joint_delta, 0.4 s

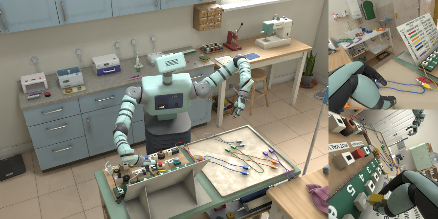R joints 78 36 -22 45 132 -109 -59, 662 -161 83, 25 28 -93, -27 94 20, 5, tips 10 27 105, 14 53 106, 6 38 52. L joints 59 130 -41 120 155 -49 31, 427 332 247, 0 -50 -87, -100 0 0, 15, tips 12 -20 104, 13 -59 105, 6 -36 62. Torso joints 184. Base. Camera 1917 -264 1320, -83 11 -55, 14 99 -2

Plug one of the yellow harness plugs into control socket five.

R456512513561473567525495t502509498i501491497m500500501 L500500499499500500499501t500500500i500500500m500500499
